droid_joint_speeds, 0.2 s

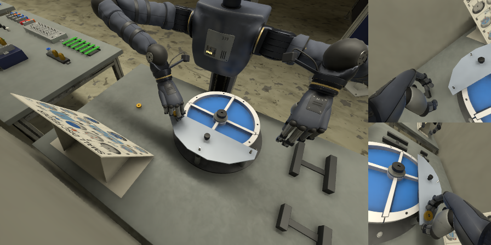R joints 111 35 -109 118 85 -43 29, 455 -14 132, 0 -1 -100, 52 85 -1, 36, tips 15 22 125, 24 72 125, 7 72 126, -10 41 66, -22 39 59. L joints 109 85 -81 125 83 -83 41, 440 350 243, 0 0 -100, -100 0 0, 31, tips 15 -24 124, 24 -70 126, 6 -70 125, -10 -40 66, -22 -39 59. Torso joints 604. Base. Camera 815 230 641, -52 -30 -80, -51 86 1

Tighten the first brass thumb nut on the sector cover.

[-0.54, 0.09, 0.57, -0.46, 1.23, -0.29, -2.43, 0.63, 0.000, 0.000, 0.000, 0.000, 0.000, 0.000, 0.000, 0.000, 0.000, 0.000, 0.000, 0.000, 0.000, 0.000, 0.000, 0.01, -0.01, 0.01, -0.01, 0.01, -0.02, 0.00, 0.68, 0.000, 0.000, 0.000, 0.000, 0.000, 0.000, 0.000, 0.000, 0.000, 0.000, 0.000, 0.000, 0.000, 0.000, 0.000, -0.007, 0.000, 0.000, 0.00]
